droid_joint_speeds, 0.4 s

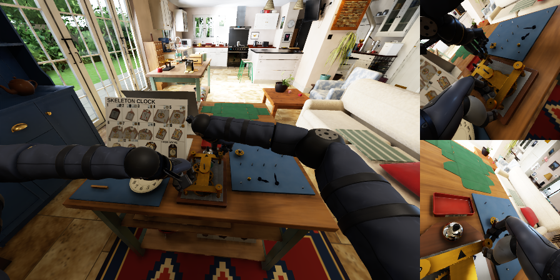R joints 93 4 -95 74 60 -102 113, 610 -9 86, 0 -1 -100, 71 -71 1, 16, tips 16 31 124, 24 62 125, 6 63 125, -10 41 63, -21 39 57. L joints 98 52 -100 135 58 -67 66, 438 117 85, 0 1 -100, -91 42 1, 27, tips 14 -26 124, 24 -68 125, 6 -67 125, -10 -43 56, -22 -42 51. Torso joints 578. Base. Camera 137 7 512, 80 5 -60, 6 -100 0

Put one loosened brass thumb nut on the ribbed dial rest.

[0.04, 0.46, -0.04, 0.55, -0.12, 0.83, -1.07, 0.99, 0.000, 0.000, 0.000, 0.000, 0.000, 0.000, 0.000, 0.000, 0.000, 0.000, 0.002, -0.011, 0.000, 0.001, -0.008, 0.33, 0.10, -0.40, -0.39, 1.28, 0.85, -2.27, 0.70, 0.000, 0.000, 0.000, 0.000, 0.000, 0.000, 0.003, -0.003, 0.000, 0.000, 0.004, 0.012, 0.002, 0.003, 0.013, 0.001, 0.000, 0.000, 0.000]
